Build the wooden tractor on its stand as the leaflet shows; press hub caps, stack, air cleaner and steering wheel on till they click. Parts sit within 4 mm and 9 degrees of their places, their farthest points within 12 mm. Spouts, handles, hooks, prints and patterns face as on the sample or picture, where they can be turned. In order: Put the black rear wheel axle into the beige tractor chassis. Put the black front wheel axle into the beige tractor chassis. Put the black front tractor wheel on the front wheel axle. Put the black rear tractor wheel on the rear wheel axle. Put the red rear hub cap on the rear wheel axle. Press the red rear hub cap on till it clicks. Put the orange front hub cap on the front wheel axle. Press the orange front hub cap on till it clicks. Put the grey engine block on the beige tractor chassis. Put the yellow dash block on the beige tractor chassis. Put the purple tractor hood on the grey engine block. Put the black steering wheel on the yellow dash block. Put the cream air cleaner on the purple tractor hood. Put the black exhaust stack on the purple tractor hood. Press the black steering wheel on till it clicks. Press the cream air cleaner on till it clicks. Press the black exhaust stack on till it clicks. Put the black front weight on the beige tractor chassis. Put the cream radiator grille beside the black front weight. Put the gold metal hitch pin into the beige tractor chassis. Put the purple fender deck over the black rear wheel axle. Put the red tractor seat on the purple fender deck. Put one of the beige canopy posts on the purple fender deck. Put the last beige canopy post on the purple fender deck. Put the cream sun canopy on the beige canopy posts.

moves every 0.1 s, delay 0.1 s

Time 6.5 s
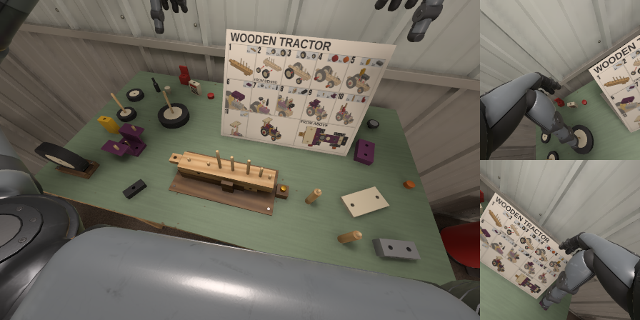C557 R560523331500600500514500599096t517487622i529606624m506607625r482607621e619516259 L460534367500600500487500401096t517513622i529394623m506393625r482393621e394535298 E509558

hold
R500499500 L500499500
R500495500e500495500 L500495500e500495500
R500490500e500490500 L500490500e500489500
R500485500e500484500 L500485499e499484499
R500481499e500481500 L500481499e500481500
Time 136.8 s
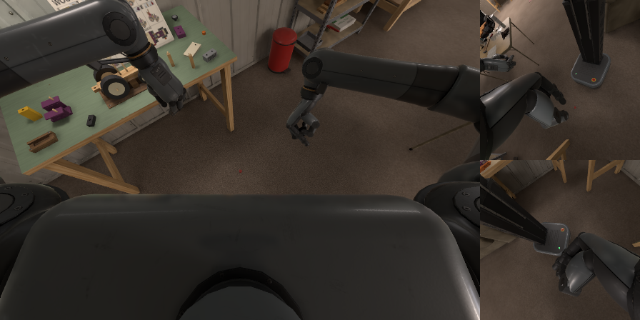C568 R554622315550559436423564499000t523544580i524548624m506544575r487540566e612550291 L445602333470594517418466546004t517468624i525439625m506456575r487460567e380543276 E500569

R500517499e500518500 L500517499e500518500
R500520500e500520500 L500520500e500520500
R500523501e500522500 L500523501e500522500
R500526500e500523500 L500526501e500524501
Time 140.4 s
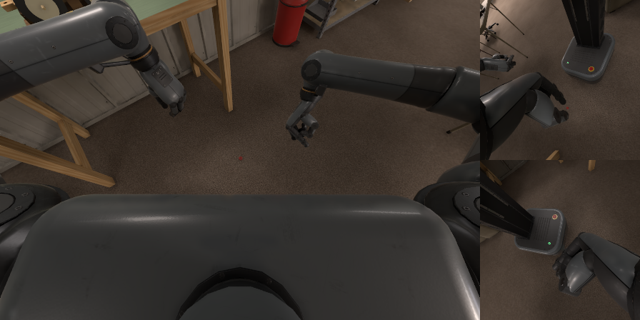C568 R554623315550559436423564499000t523544580i524548624m506544575r487540566e612551291 L445603333470594517418466546004t517468624i525439625m506456575r487460567e380544277 E500569

R500519500e500520500 L500518500e500520500
R500516500e501518500 L500515500e500518500
R500512500e501515499 L500512500e500516499
R500508500e500510500 L500509500e500510500
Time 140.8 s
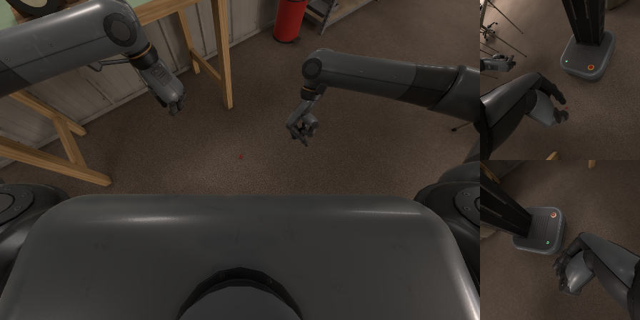C568 R554622315550559436423564499000t523544580i524548624m506544575r487540566e612550291 L445602333470594517418466546004t517468624i525439625m506456575r487460567e380543277 E500569

R500505500e500505500 L500505500e500504501
hold
hold
hold
hold
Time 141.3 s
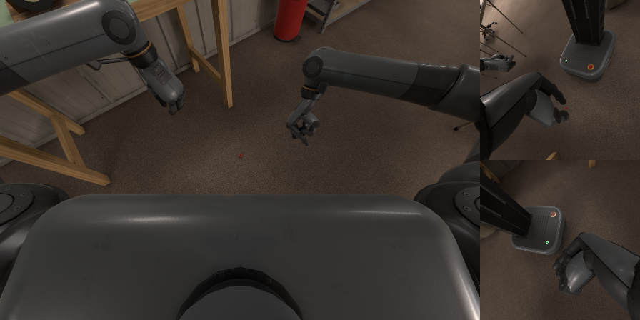C568 R554621315550559436423564499000t523544580i524548624m506544575r487540566e612551291 L445601333470594517418466546004t517468624i525439625m506456575r487460567e380543277 E500569

hold
R500503500 L500503500
R500506500e500506500 L500506499e500507500
R500510500e500511500 L500510499e500511500
R500513500e500514500 L500513500e500514500
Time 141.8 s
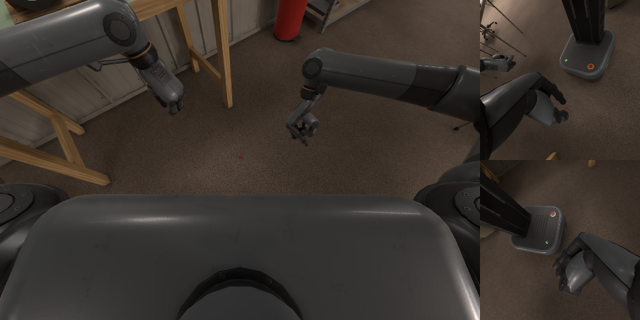C568 R554622315550559436423564499000t523544580i524548624m506544575r487540566e612551291 L445602333470594517418466546004t517468624i525439625m506456575r487460567e380544277 E500569

R500516500e500516500 L500516501e500516500
R500520499e500519500 L500520500e500519500
R500523499e500521500 L500523500e500522500
R500525500e500523500 L500525500e499524500
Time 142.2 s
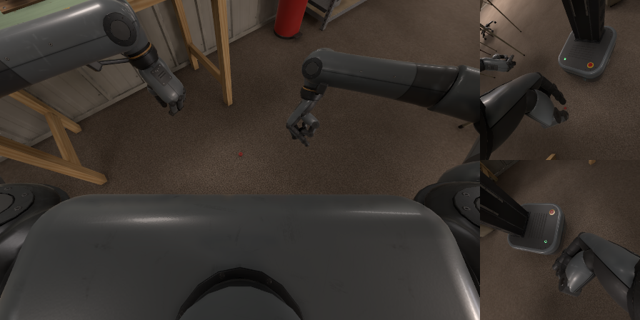C568 R554622315550559436423564499000t523544580i524548624m506544575r487540566e612551291 L445602333470594517418466546004t517468624i525439625m506456575r487460567e380544277 E500569

R500526501e499525500 L500526500e499525500
R500522500e500522500 L500522499e500521500
R500520500e500520500 L500520500e500519500
R500520500e500520500 L500520500e500520500
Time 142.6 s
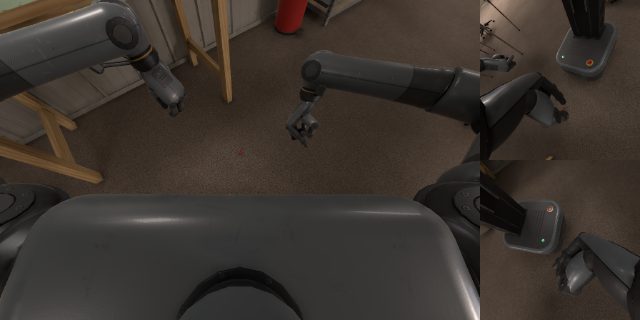C568 R554623315550559436423564499000t523544580i524548624m506544575r487540566e612552291 L445603333470594517418466546004t517468624i525439625m506456575r487460567e380544277 E500569

R500519500e500520500 L500520500e500520500
R500520500e500520500 L500520500e500520500
R500521500e500520500 L500521500e500521500
R500520500e500520500 L500520500e500520500
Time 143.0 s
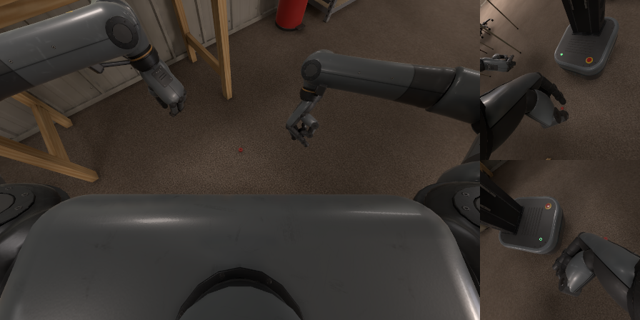C568 R554623315550559436423564499000t523544580i524548624m506544575r487540566e612551291 L445603333470594517418466546004t517468624i525439625m506456575r487460567e380543277 E500569

R500519500e500520500 L500519500e500519500
R500519500e500520500 L500519500e500520500
R500519500e500519500 L500519500e500520500
R500519500e500519500 L500519500e500519500
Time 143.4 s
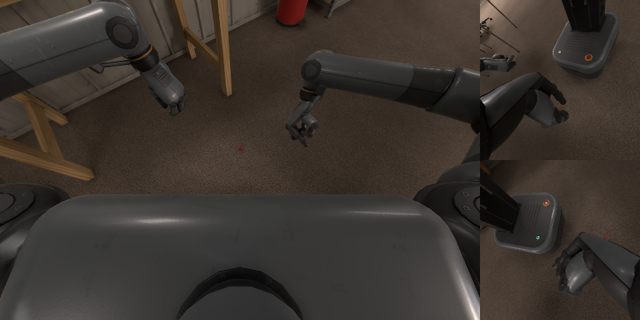C568 R554623315550559436423564499000t523544580i524548624m506544575r487540566e612552291 L445603333470594517418466546004t517468624i525439625m506456575r487460567e380544277 E500569

R500520500e500519500 L500520500e500519500
R500519500e500519500 L500518500e500518500
R500518500e500518500 L500518500e500518500
R500517500e500518500 L500517500e500518500
